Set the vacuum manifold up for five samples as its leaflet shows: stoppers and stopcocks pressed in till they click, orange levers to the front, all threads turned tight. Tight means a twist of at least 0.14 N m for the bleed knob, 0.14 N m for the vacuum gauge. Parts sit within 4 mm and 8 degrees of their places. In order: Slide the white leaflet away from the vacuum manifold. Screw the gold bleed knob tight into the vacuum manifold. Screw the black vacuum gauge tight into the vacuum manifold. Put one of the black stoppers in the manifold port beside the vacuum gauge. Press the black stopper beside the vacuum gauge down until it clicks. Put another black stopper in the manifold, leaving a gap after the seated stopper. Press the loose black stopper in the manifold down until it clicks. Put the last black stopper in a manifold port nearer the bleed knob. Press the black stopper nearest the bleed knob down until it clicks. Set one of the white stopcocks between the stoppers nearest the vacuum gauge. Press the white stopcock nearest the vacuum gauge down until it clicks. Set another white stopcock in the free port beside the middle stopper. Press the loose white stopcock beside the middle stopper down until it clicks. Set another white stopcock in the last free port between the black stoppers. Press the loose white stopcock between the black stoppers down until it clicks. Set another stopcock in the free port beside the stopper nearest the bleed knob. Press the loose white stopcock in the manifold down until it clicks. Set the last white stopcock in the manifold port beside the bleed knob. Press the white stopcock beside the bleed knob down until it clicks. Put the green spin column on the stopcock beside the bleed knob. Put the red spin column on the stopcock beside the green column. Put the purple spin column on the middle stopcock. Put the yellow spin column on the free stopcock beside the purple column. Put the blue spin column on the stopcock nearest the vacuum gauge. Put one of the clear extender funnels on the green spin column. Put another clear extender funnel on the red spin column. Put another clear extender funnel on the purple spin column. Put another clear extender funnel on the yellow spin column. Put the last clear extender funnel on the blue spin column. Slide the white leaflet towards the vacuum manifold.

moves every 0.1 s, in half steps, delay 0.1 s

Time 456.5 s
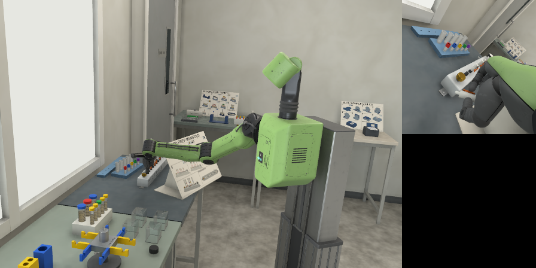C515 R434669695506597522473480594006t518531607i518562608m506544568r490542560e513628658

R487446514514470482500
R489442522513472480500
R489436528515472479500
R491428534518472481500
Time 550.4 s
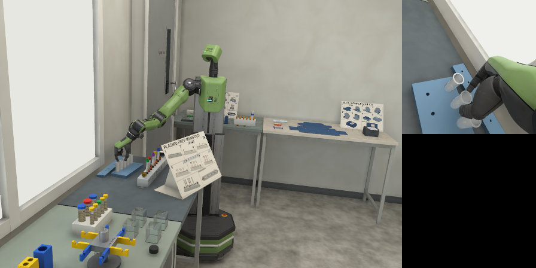C515 R386681762499600503410500457011t515528624i515566625m507543574r490540566e431634843

Rt501507498i501492498m500500497r500500497
Rt501510497i502490497
Rm500500497
Ri501490498m500500497r500500497
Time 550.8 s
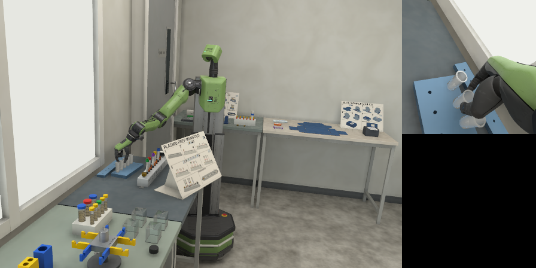C515 R386682762499600503410500457008t515530624i516564625m507543572r490540563e431634843

Rm500500497
Ri501490497m500500497r500500497
R500496500m500500497r500501497
R500478500500502500500
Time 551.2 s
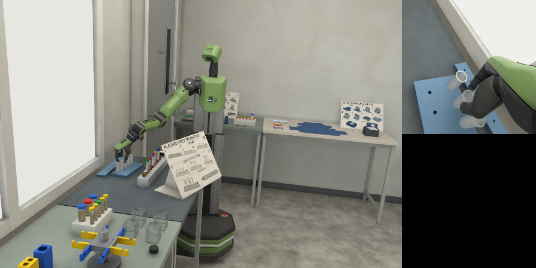C515 R386682762499600503410500457009t515530624i515563625m507544568r490540560e431634843

R503460498500504500500m500500497r500501497
R518454487500498500500
R535458477500488500500
R553456465500480500500t501510498m500501498r500501499
